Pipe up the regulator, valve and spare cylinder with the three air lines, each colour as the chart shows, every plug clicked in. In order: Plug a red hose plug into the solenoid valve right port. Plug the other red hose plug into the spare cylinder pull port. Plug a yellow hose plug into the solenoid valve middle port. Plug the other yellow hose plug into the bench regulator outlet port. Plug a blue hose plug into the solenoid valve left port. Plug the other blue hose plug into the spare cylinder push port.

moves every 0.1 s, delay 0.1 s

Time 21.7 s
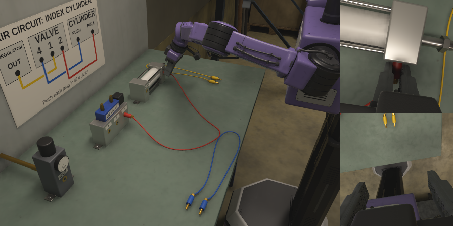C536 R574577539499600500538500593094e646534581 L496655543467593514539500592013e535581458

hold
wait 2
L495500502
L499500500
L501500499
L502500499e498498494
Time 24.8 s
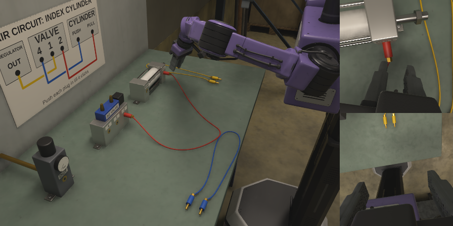C536 R573578540500600500538500593094e645534581 L505647542476593529577500563027e530579444

L526499502500554500500e492526484
L526500502500554500500e494527490
L526502502500554500500e496527497
L526504502500554499500e498526505
L525505502500554499500e500524510
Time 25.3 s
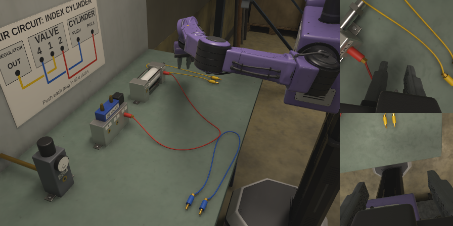C536 R573578540500600500538500593094e645534582 L514647543498593537600500504027e528587440

L526505503500555499500e502523517
L526505503501555500500e503519521
L526505503501555500500e506517527
L527505502501554500500e508516529
L526505502500554500500
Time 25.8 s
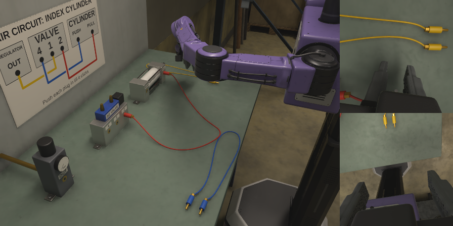C536 R573578540500600500538500593094e645534581 L525649543526593527572500431027e530596448

L526505502500554500500
L526506502500554500500
L526506502500554500500e518507539
L526505502500553500500e520508539
L523505502500548500500
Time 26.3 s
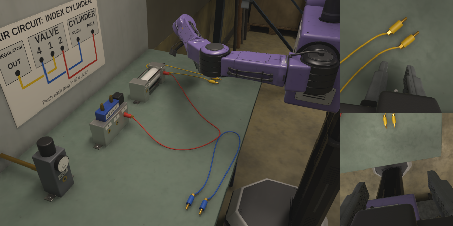C536 R573578540500600500538500593094e645534582 L535651544538593503508500400027e536600462

L520503502500541500500
L515503501500531500500
L511502501500521500500
L507501500500514500500
L505501500500510500500
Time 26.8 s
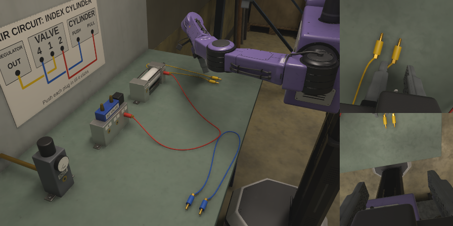C536 R573578540500600500538500593094e645534581 L542652545535593485461500408027e541600471

hold
hold
hold
hold
L505512498
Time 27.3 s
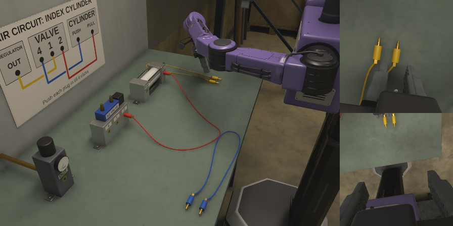C536 R573578540500600500538500593094e645534582 L543652545534593483455500411027e542600472

L509524496
L512532494500500501500
L511532495e498521492
L508527496
L505523498
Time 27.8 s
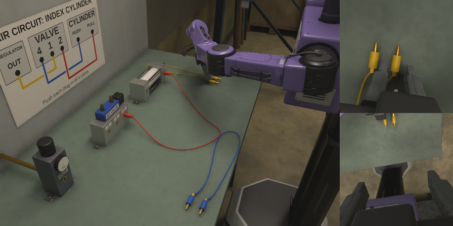C536 R573578540500600500538500593094e645534582 L546662543533593483455500411027e541606470

L502515499
hold
L501503500
hold
L500501500500500500473
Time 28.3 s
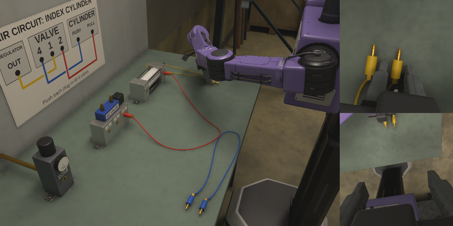C536 R573578540500600500538500593094e645534581 L547666543533593483455500411027e541608469

hold
hold
hold
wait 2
L498486497500496500500
L495471492500491500500
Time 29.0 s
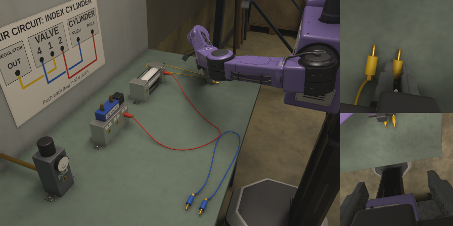C536 R573578540500600500538500593094e645534581 L547666543533593483455500411013e541608469

L486456482500478500500
L477451470500465499500e470476445
L468457458500454499500
L462466450500449499500
L457479444500447499500
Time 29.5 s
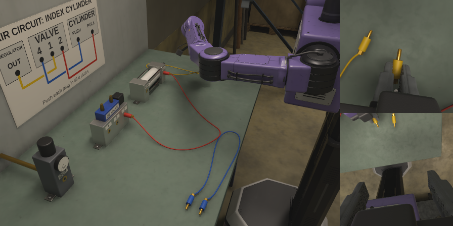C536 R573578540500600500538500593094e645533582 L538650532536593500498500400013e530599449

L454488441500446499500e488492409
L453495439500446499500e497497410
L452498438500446499500e505499414
L452499437500446499500e512497419
L451500437500447499500e518495424
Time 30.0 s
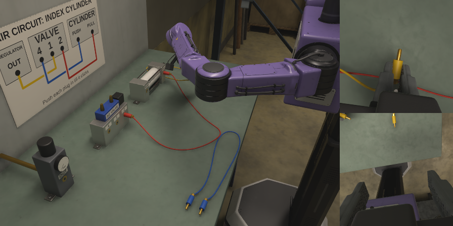C536 R573578540500600500538500593094e645534582 L522647512530593522559501419013e527597422

L452500437500447499500e522494431
L452500438500447499500e524494438
L452500438499447499500e527495444
L452500438500447500500e527496452
L451500438499447500500e527497458
